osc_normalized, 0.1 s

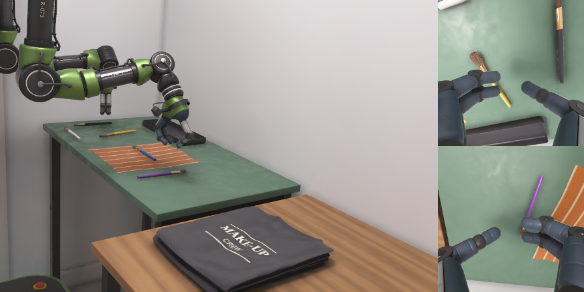R 401 -339 113, 0 0 -100, -26 97 0, 28, tips 0 -23 129, 12 22 131, -12 22 131. L 439 229 75, 0 -1 -100, 38 92 -1, 27, tips 0 23 129, 12 -22 131, -12 -22 131. Base. Camera -342 -1498 534, 60 75 -28, 80 -60 10

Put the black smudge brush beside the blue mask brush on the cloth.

[0.000, 0.000, 0.000, 0.000, 0.000, 0.000, 0.56, 0.000, 0.000, 0.000, 0.000, 0.000, 0.000, 0.000, 0.000, 0.000, -0.004, 0.145, 0.008, -0.001, -0.002, 0.137, 0.56, 0.000, 0.000, 0.000, 0.000, 0.000, 0.000, 0.000, 0.000, 0.000, 0.000, 0.000, 0.000]
